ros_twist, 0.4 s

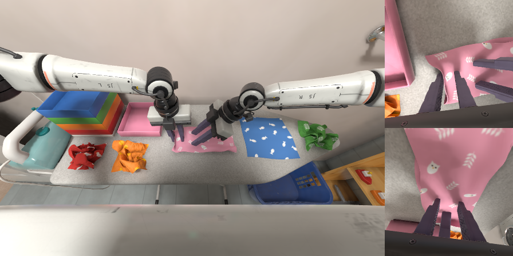R 407 -12 898, 0 57 -82, -100 0 0, 40. L 408 59 893, 0 -7 -100, 0 -100 7, 25. Base. Head 0 55. Camera 142 0 1343, 57 0 -82, 0 -100 0

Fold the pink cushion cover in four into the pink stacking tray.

right_twist: {linear: {x: 0.000, y: 0.000, z: 0.000}, angular: {x: 0.00, y: 0.00, z: 0.00}}
right_gripper: {position: 0.040}
left_twist: {linear: {x: 0.000, y: -0.007, z: -0.002}, angular: {x: -0.05, y: 0.00, z: 0.00}}
left_gripper: {position: 0.014}
cmd_vel: {linear: {x: 0.000, y: 0.000}, angular: {z: 0.000}}
head: {pan: 0.00, tilt: 0.00}
